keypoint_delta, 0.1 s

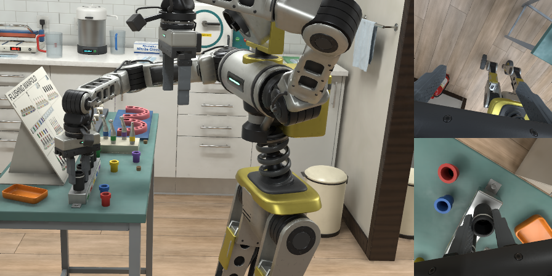R -319 560 1351, 0 100 0, -71 0 -70, 29. L -51 236 1029, 0 100 0, -30 0 95, 110. Base. Camera 626, 1 30 95, 100 -5 0

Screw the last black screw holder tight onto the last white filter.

R500500500480500479520500521 L500500500 B500500500
